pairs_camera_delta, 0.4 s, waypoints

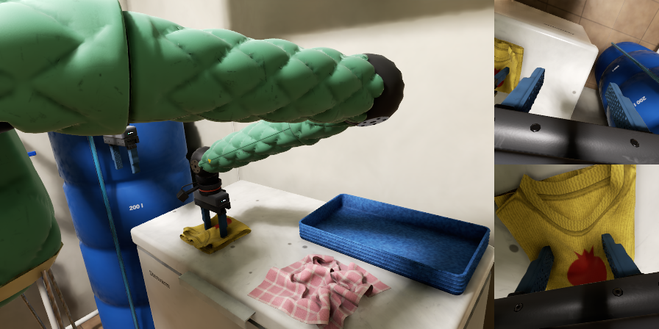R -93 191 1003, 9 95 31, -69 -16 70, 64. L -354 7 1000, 10 94 31, -77 -12 62, 80. Base. Camera 504, -10 -95 -31

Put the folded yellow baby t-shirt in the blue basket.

R: position x=+0 y=+2 z=+1 grip=-4 | L: position x=+0 y=+0 z=+0 | base forward=+0 left=+0 turn_left=+0.0
